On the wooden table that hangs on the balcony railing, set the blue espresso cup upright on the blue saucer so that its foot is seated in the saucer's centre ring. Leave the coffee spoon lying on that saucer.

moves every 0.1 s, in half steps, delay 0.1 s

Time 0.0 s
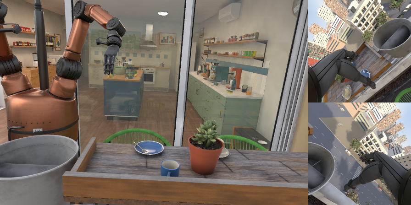C514 R366519412500600501502501400081t513490603i518589604m503590605r489590602e314469496 L451524475499600500499500600081t513510603i518411604m503411605r489410602e403454551

hold
R500504500 L500504500
R500516500e500516500 L500514500e500516500
R500530500e500534500 L498530501e498534501
R498544501e500544500 L498544501e500544500
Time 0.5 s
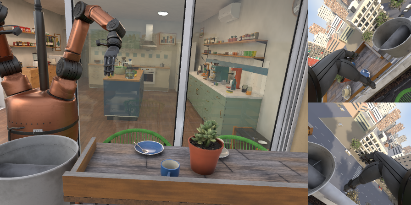C514 R366523412499600501502501400081t513490603i518589604m503590605r489590602e314472496 L451527475499600500499500600081t513510603i518411604m503411605r489410602e403457551

R500550500e500542500 L500552500e502544499
R500550500e500542500 L500550500e503542498
R500544500e500540500 L500542500e500540500
R498538501e500540500 L500538500e500540500
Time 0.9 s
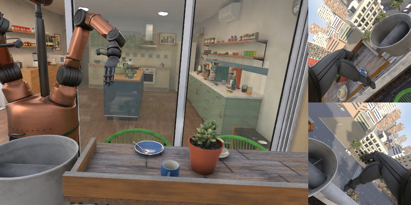C514 R366533412499600501502501400081t513490603i518589604m503590605r489590602e314481496 L451538475499600500499500600081t513510603i518411604m503411605r489410602e404466551

R498538501e500540500 L498540501e500542500
R498538501e500542500 L498540501e500542500
R500540500e500542500 L500540500e500542500
R501540502e500542500 L500538500e500542500
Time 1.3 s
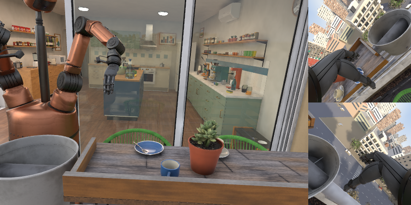C514 R366542412499600501502501400081t513490603i518589604m503590605r489590602e314490496 L451547475499600500499500600081t513510603i518411604m503411605r489410602e404475551

R501532502e500542500 L500530500e497542502
R498516501e500530500 L500516500e497528502
hold
R500498500
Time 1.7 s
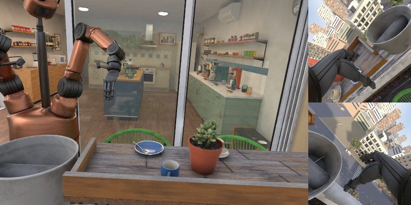C514 R366546412500600501502501400081t513490603i518589604m503590605r489590602e314496496 L451551475499600500499500600081t513510603i518411604m503411605r489410602e403481551

hold
hold
L502502499498498501500
L517502486493490505500
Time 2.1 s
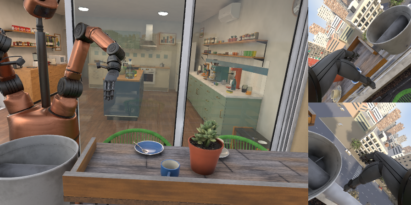C514 R366546412500600501502501400081t513490603i518589604m503590605r489590602e314496496 L452551475499600499499501600081t513510603i518411604m503411605r489410602e403481551

L532504470489480508500
L543506460485472510500
L545506456484468512500
L546506455484468512500
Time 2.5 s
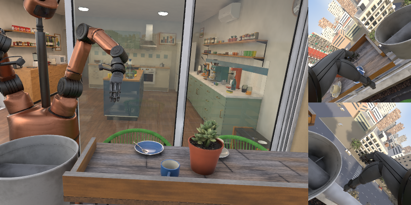C514 R366546412499600501502501400081t513490603i518589604m503590605r489590602e314496496 L460552466492599489480510597081t513510603i518411604m503411605r489410602e409483546

L545506456484468512500
L546506455482468513500
L546506455484468512500
L545506456484468512500
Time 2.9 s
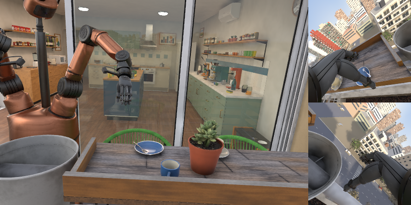C514 R366546412500600501502501400081t513490603i518589604m503590605r489590602e314496496 L468554457488596476459517590081t513510603i518411604m503411605r489410602e413485541

L544506454483470510500
L544506454483470510500
L544506454482468513500
L545506456482468513500
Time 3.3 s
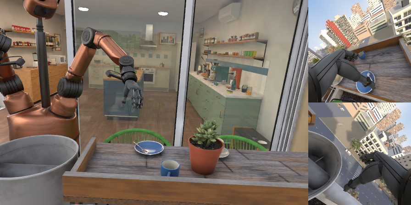C514 R366546412500600501502501400081t513490603i518589604m503590605r489590602e314496496 L479555446487591460435522573081t513510603i518411604m503411605r489410602e420489533

L545506456484468512500
L544506454484468512500
L542506453484468512500
L544508454484468512500
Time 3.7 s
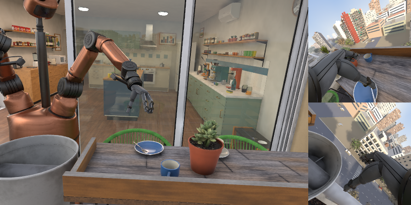C514 R366546412500600501502501400081t513490603i518589604m503590605r489590602e314496496 L489557435490584447418523552081t513510603i518411604m503411605r489410602e425494525

L544510454483470510500
L544512454483470510500
L542514453484468512500e548548485
L540516452482468513500e552554487
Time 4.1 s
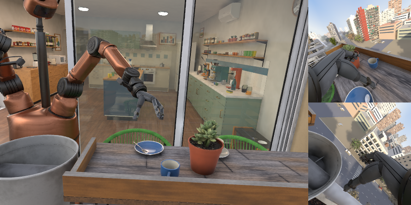C514 R366546412500600501502501400081t513490603i518589604m503590605r489590602e314496496 L498560425496576435406520529081t513510603i518411604m503411605r489410602e433502520

L543518457482468513500e540554477
L540520452481468511500
L535524453483468510500
L534530454484468512500
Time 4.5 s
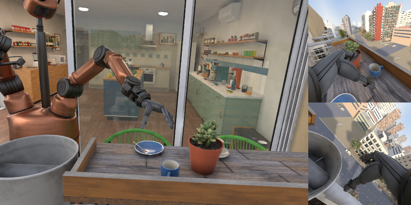C514 R366546412499600501502501400081t513490603i518589604m503590605r489590602e314496496 L507565415506567426401513503081t513510603i518411604m503411605r489410602e440514513

L530534456484470512500
L527536459484470512500
L523534464484472509500
L516530471487478506500
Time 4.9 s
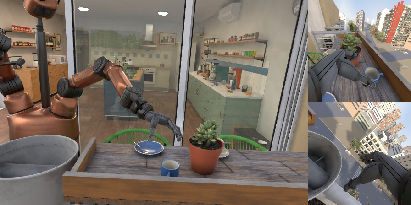C514 R366546412499600501502501400081t513490603i518589604m503590605r489590602e314496496 L513572406518560422402503480081t513510603i518411604m503410605r489410602e441527502

L511522480492484506500
L506512491
hold
hold
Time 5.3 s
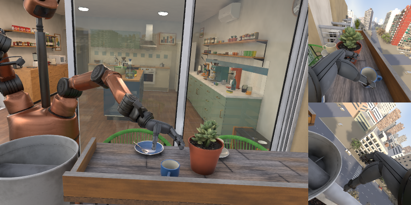C514 R366546412499600501502501400081t513490603i518589604m503590605r489590602e314496496 L515576403522558421404500473081t513510603i518411604m503411605r489410602e441533498

hold
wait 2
L500498500
L500496500
hold
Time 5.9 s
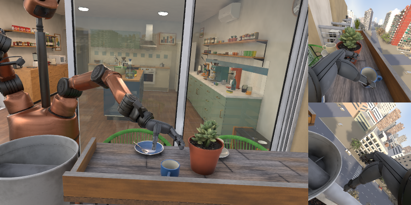C514 R366546412499600501502501400081t513490603i518589604m503590605r489590602e314496496 L515575403522558421404500473081t513510603i518411604m503411605r489410602e441533498

hold
hold
L502520489
L504542478
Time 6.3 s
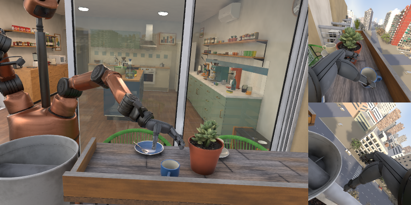C514 R366546412500600501502501400081t513490603i518589604m503590605r489590602e314496496 L515576402522557421404500473081t513510603i518411604m503410605r489410602e441535496

L505556472500498500500
L505554477t500495501i500505501m500506500r500506500
L504546485t500489501i500512501m500512500r500512500
L501532492t500488501i500513501m500512500r500512500
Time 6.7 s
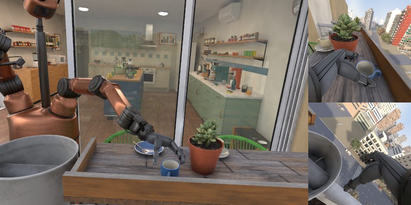C514 R366547412499600501502501400081t513490603i518589604m503590605r489590602e314496496 L516587398522558421404500473081t513508604i518414605m503414605r490413602e440545491

L500516497t500488500i500511500m500512500r500512500
Lt500497500i500501500m500501500r500506500
Lt500492500i500503500m500502500r500505500
Lt500489500i500506500m500503500r500504500
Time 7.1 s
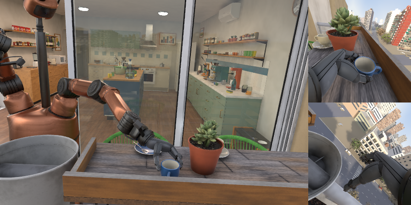C514 R366546412499600501502501400081t513490603i518589604m503590605r489590602e314496496 L516590397522557421404500473059t513496605i518425606m503424605r490427602e439550489

Lt500488500i500507500m500505500r500504500
Li500508500m500504500r500504500
Lt501490500i500509500m500504500
Lt501490499
hold
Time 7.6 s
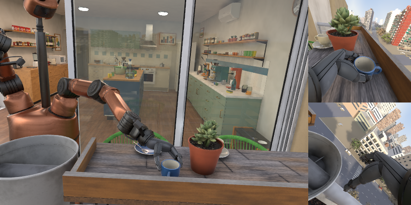C514 R366546412499600501502501400081t513490603i518589604m503590605r489590602e314496496 L516590397522557421404500472054t513493605i518426606m503427606r490431602e439550489

Lt501489499
L498494501t501488499
L496474505t501487499i499509499m500503499
L493452515499498498500
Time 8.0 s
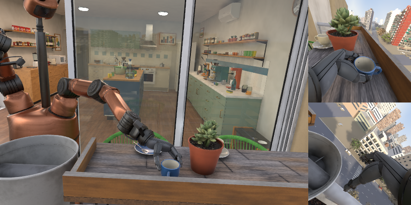C514 R366547412499600501502501400081t513490603i518589604m503590605r489590602e314496496 L516589397522558421404500473053t513493604i518426605m503427605r490431602e439548490

L483444539500486500500r500501500
L472450561498474501500
L466468576498468501500
L463486583500464500500
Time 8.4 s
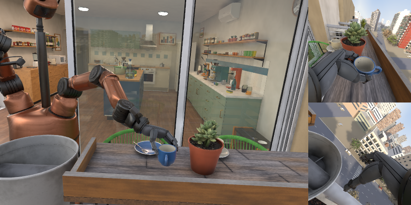C514 R366546412499600501502501400081t513490603i518589604m503590605r489590602e314496496 L512579409535557425409500458053t513493604i517426605m503427605r489431602e439529497

L463498585500464500500
L461500584500464500500
L461500584498464501500
L462502581498464501500
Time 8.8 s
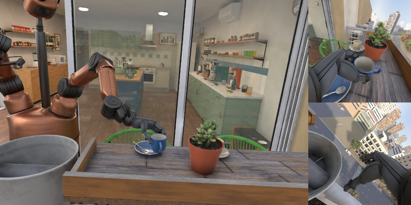C514 R366546412499600501502501400081t513490603i518589604m503590605r489590602e314496496 L504579427553557437424499435053t513493604i517426605m503427605r489431602e435517502

L466508576500468500500e494478516
L471514562501474502500
L479518547501484502500
L486522532
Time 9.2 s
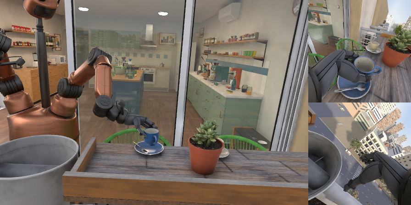C514 R366546412499600501502501400081t513490603i518589604m503590605r489590602e314497496 L499581441564557448437499422053t513493604i517426605m503427605r489431602e434513505

L493514517
L497504507
hold
hold
L500510500503500500500
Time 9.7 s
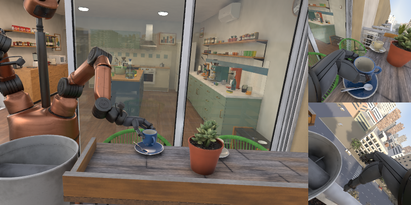C514 R366546412499600501502501400081t513490603i518589604m503590605r489590602e314497496 L498583444564557449438500422053t513493604i517426605m503427605r489431602e434513506

L501522502504500502500
L500524503504500502500
L500522503
L500514503
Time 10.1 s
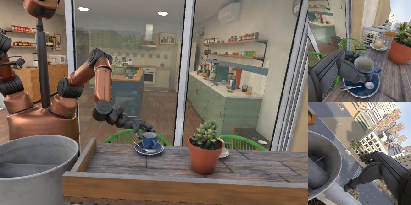C514 R366546412499600501502501400081t513490603i518589604m503590605r489590602e314497496 L498588444563559450438501422053t513493604i517426605m503427605r489431602e435515504

L501510502
hold
Li500509500r500502500
hold
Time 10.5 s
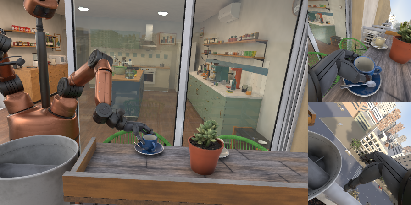C514 R366546412499600501502501400081t513490603i518589604m503590605r489590602e314497496 L498589444563559450438501422055t513494604i517425605m503427605r489431602e436516504

hold
Lt500493500i500505500m500502500r500501500
Lt499500500i499500500m499500500r500499500
Lt500502500i500498500m500498500r500497500
Lt500504500i500496500m500495500r500495500
Lt500509500i500492500m500491500r500488500
Li500494500m500494500
Lt500505500i500497500
hold
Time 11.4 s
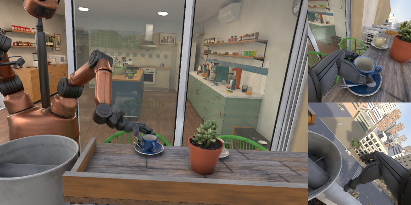C514 R366546412499600501502501400081t513490603i518589604m503590605r489590602e314497496 L498590444563559450438501422071t513502605i518418605m503420605r489420602e436516504

L495488503t500508499i500495500m500491500r500493500
L490466507
L479444515i500494499r500493500
L469430525r500496500
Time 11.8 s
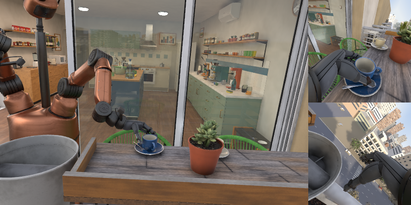C514 R366547412499600501502501400081t513490603i518589604m503590605r489590602e314497496 L497585445563559450438501422081t513509604i518413605m503412605r489413602e434511507

L460428533
L453434541
L451442542
L453446538
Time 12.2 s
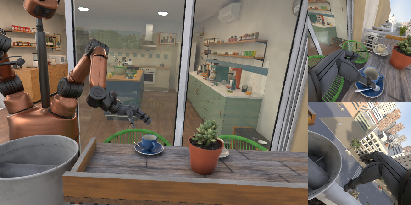C514 R366546412499600501502501400081t513490603i518589604m503590605r489590602e314497496 L488570452563559450437501422081t513511603i518411604m503411605r489410602e426498517

L460454533
L468464528
L478476518
hold
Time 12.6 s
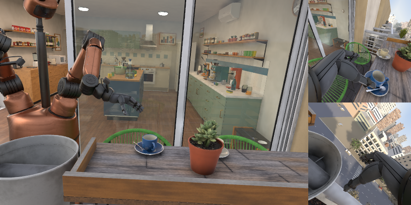C514 R366546412499600501502501400081t513490603i518589604m503590605r489590602e314497496 L480562459563559450437501422081t513511603i518411604m503411605r489410602e422493523

hold
hold
hold
hold
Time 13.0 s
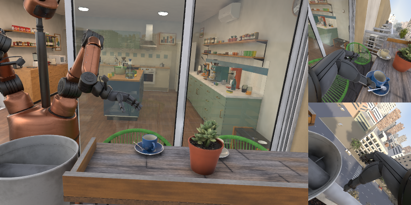C514 R366547412499600501502501400081t513490603i518589604m503590605r489590602e314497496 L479561459563559450438501422081t513511603i518411604m503411605r489410602e421492524

hold
hold
hold
hold
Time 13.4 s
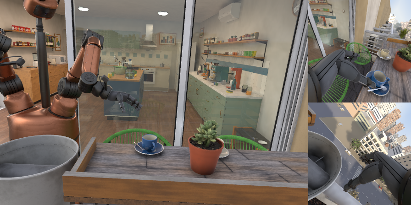C514 R366546412499600501502501400081t513490603i518589604m503590605r489590602e314497496 L479561460563559450438501422081t513511603i518411604m503411605r489410602e421492524

hold
hold
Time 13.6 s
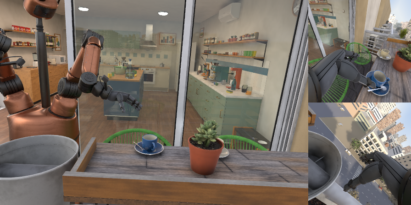C514 R366546412499600501502501400081t513490603i518589604m503590605r489590602e314497496 L479561460563559450438501422081t513511603i518411604m503411605r489410602e421492524

hold
hold
hold
hold
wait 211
done
